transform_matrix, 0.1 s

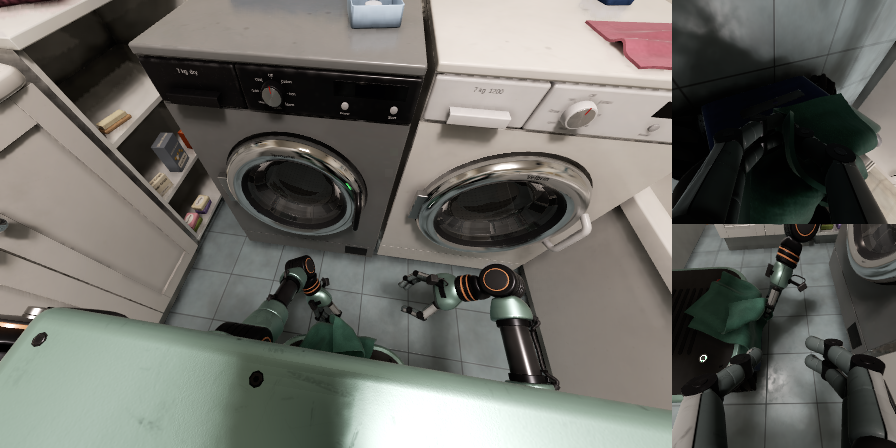R 343 -153 392, -1 68 -73, 100 1 -1, 47, tips 0 -32 145, 12 31 146, -12 31 147. L 284 44 195, -45 -50 -74, 1 -83 56, 0, tips 0 9 147, 12 -8 147, -12 -8 147. Base. Head 9 57. Camera 120 10 1071, 53 8 -84, 15 -99 0
right matrix: -0.004 1.000 -0.012 0.343 0.734 0.011 0.679 -0.153 0.680 -0.006 -0.734 0.392; gripper: 0.047; thumb: 0.000 -0.032 0.145; index: 0.012 0.031 0.146; middle: -0.012 0.031 0.147
left matrix: 0.893 0.005 -0.449 0.284 -0.246 -0.831 -0.499 0.044 -0.376 0.557 -0.741 0.195; gripper: 0.000; thumb: 0.000 0.009 0.147; index: 0.012 -0.008 0.147; middle: -0.012 -0.008 0.147
base: 0.000 0.000 0.000
head: 0.149 1.001

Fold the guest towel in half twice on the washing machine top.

right matrix: -0.004 1.000 -0.012 0.343 0.734 0.011 0.679 -0.153 0.679 -0.006 -0.734 0.392; thumb: 0.000 -0.033 0.145; index: 0.012 0.032 0.146
left matrix: 0.892 0.006 -0.451 0.288 -0.247 -0.829 -0.501 0.046 -0.377 0.558 -0.739 0.225; thumb: 0.000 -0.023 0.127; index: 0.012 0.016 0.134; middle: -0.012 0.017 0.134
head: 0.147 1.000
